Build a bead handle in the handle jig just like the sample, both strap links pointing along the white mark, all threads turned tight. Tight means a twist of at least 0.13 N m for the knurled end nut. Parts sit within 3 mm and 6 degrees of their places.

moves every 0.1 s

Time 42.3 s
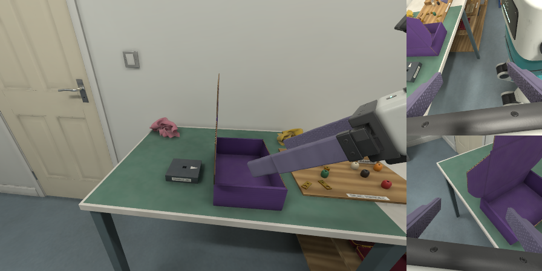C526 R531541316441563550570510570128e624551276 L440536268574564520516513402128e366538199 E493526

hold
R500498500 L500498500
R500494500e500494500 L500494500e500494500
R500488500e500487499 L500487500e500486499
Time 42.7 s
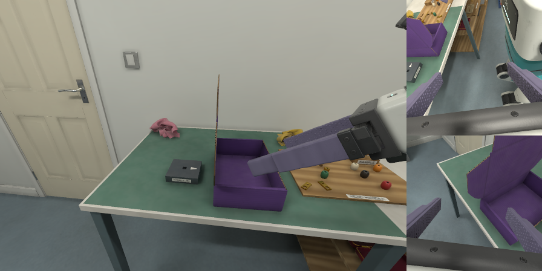C526 R531541316441564550570510570128e624552277 L440536268574564520516512402128e366539199 E493526

R500482500e501481499 L500481500e500479498
R500477500e500477501 L500477500e500478501
R500475500e498478504 L500476500e499482506
R500479500e498481503 L500480500e499484505
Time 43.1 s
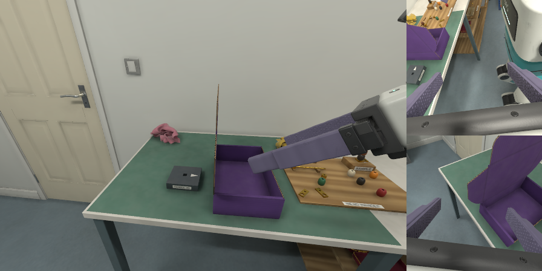C526 R531539316441564550570509570128e623551277 L440534268574564520516512402128e366539201 E493526

R500481500e499482501 L500481500e500483502
R500482500e500482500 L500482500e500482500
R500483500e500483500 L500483500e500483500
R500485500e500485499 L500485500e500484499
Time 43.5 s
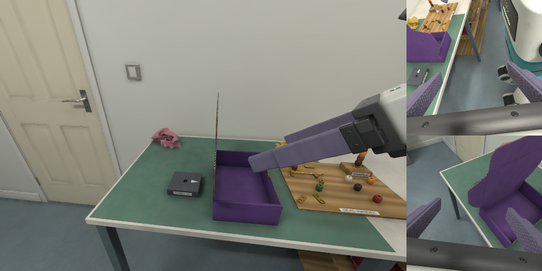C526 R531539316441564550570510570128e623551278 L440534268574564520516512402128e366539201 E493526

R500483500e500482499 L500483500e500482499
R500479500e500479500 L500479500e500479500
R500479500e500479500 L500479500e500478500
R500479500e500479500 L500479500e500478499
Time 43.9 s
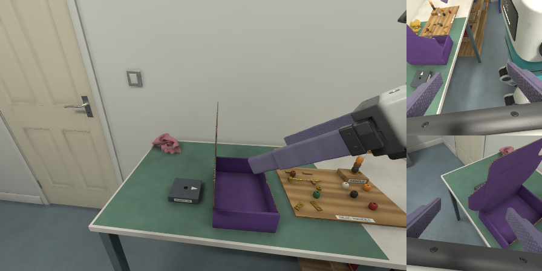C526 R531540316441564550570510570128e623552278 L440535268574564520516512402128e366540201 E493526

R500478500e500478500 L500478500e500478499
R500478500e500478500 L500478500e500478500
R500480500e501479499 L500479500e500478499
R500483500e502481497 L500483500e501478495
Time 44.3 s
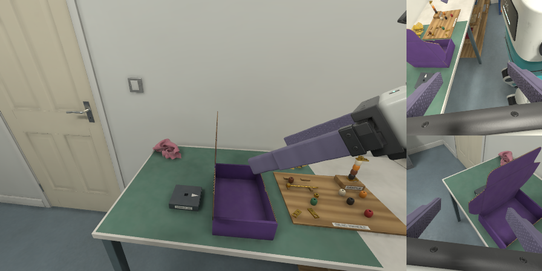C526 R531540316441564550570510570128e623552277 L440535268574564520516513402128e366540201 E493526

R500489500e503485496 L500489500e501481492
R500495500
L500499500
hold
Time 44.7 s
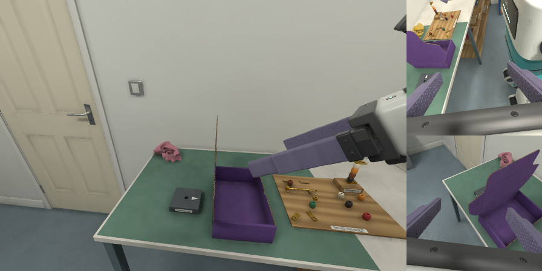C526 R531541316441564550570510570128e624551276 L440536268574564520516512402128e366538199 E493526

hold
hold
E499501
E483509
E455525
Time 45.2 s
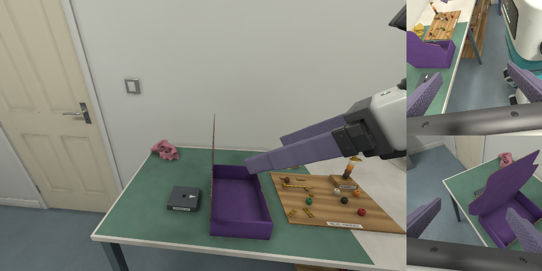C527 R528541317439563548568510573128e622551281 L439536266573564523519513403128e368538194 E491527

E425542
E407553
E409551
E433538
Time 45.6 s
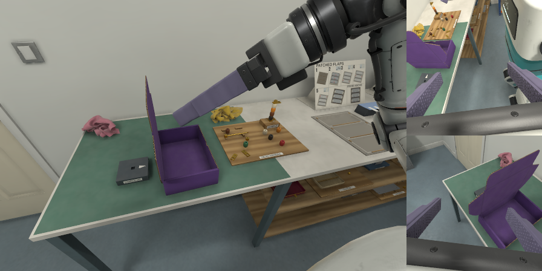C539 R494536322426563523537510593128e595546323 L429531242560564548553513416128e389533149 E470539

hold
hold
hold
hold
hold
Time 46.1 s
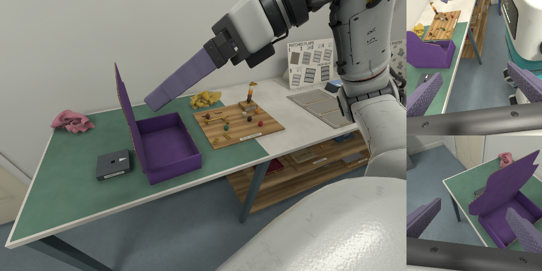C542 R486535322424563516529510595128e586545331 L428530236556564553560513421128e396532141 E465542

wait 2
E509501
E531502
E563505
E596508
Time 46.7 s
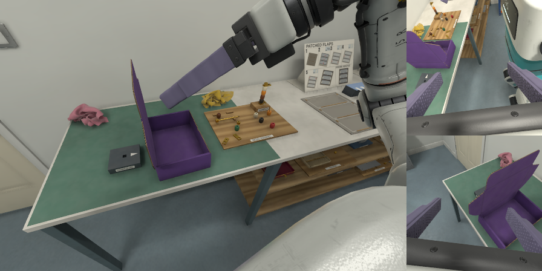C542 R496535323427563525539510592128e597545321 L429530245561564546551513415128e387532153 E471543

E623510
E638511
E641511
E630510
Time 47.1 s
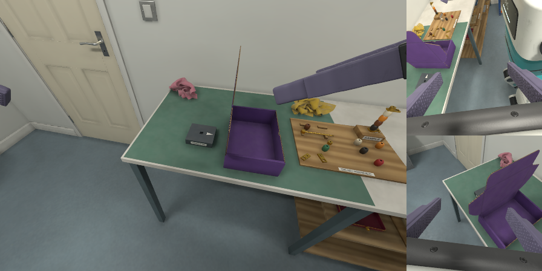C545 R547534312451563560582510556128e631544256 L448529281577564506498512401128e363531227 E504545

E607509
E574506
hold
hold
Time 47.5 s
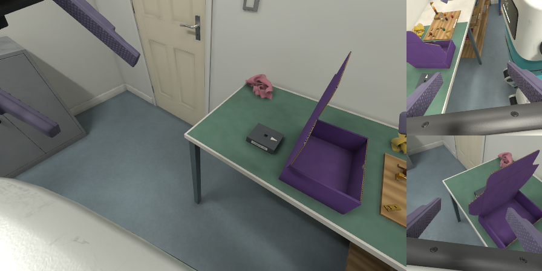C547 R574534289477563574597510522128e631544206 L471529298573564477461513409128e372531279 E526547

hold
hold
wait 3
B500500499
B499500495
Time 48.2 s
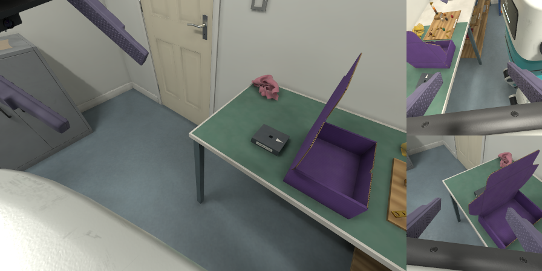C547 R575534288479563574598510520128e630544204 L472529298573564476459513410128e373531282 E527547

B498500488
B497500481
B496500474
L501500500 B494500468
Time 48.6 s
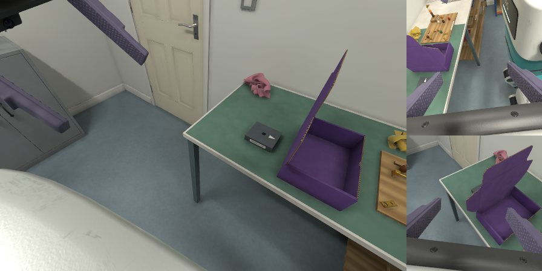C547 R575534288479564574598510520128e630544204 L472529298573564476459512410128e373531282 E527547

B493500462
R500500499 B493500457
B492501451
R501500500 B491501445
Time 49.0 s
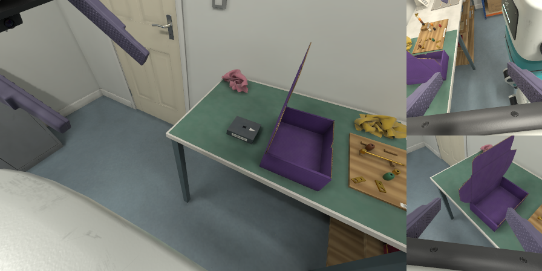C547 R575534288479563574598510520128e630544203 L472529298573564476459512410128e373531282 E527547

B490501440
B489500436
L501500500 B488500432
B488501429
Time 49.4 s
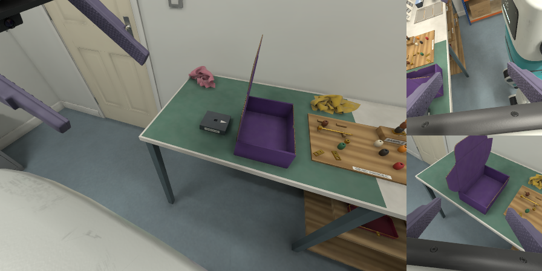C547 R575533288479563574598510520128e630544203 L473529299573564475459512410128e373531282 E527547

R500500499 B487501426
B487501422
B487501420
B486501418
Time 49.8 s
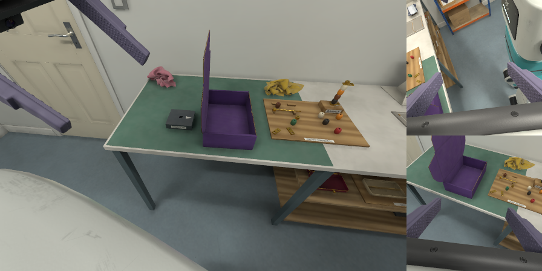C547 R575533287479563574598510520128e630544203 L473529299573564475459512410128e373531282 E527547

B486501417
B486501417
B486501417
B486501417
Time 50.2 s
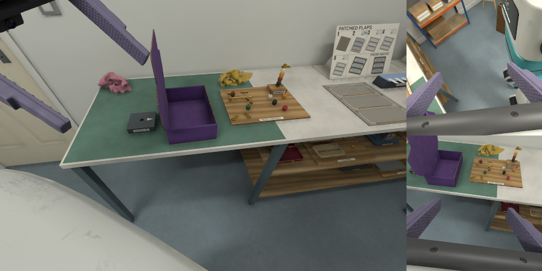C547 R575533287479563574598510520128e630544203 L473529299573564475459512410128e373531282 E527547

B486501418
B486501420
B487501422
B488501424
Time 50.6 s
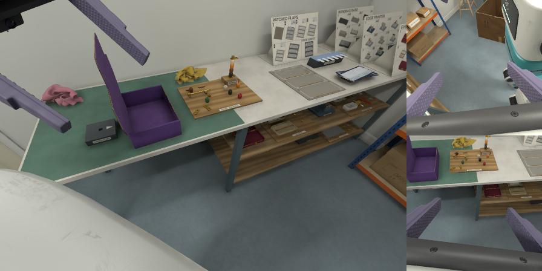C547 R575533287479563574598510520128e630544203 L473529299573564475459512410128e373531282 E527547

B488501427
B488501431
B489501435
B490501440
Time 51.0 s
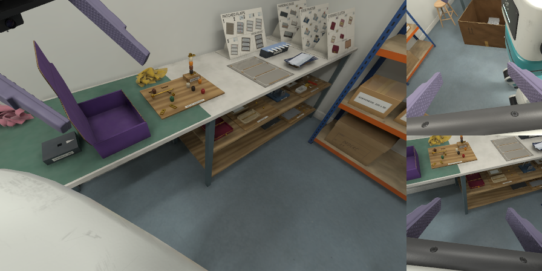C547 R575533287479563574598510520128e630544203 L473529299573564475459512410128e373531282 E527547

B491500444
B491500449
B492500455
R499500501 L499500500 B493500461
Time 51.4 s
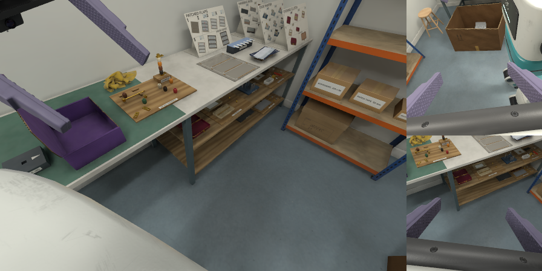C547 R575533287479563574598510520128e630544203 L473529299573564475459512410128e373531282 E527547

B495500467
B496500473
B497500479
B497500486
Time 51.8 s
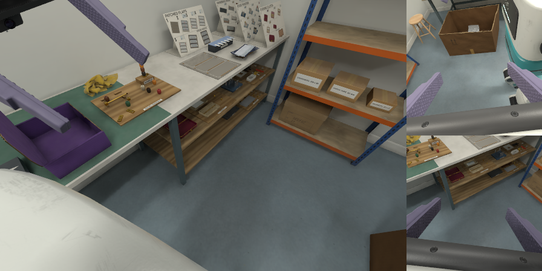C547 R575533288479563574598510520128e630544203 L472529299573564476459512410128e373531282 E527547

L499500500 B498500493
B501500499
B507500504
B515500508
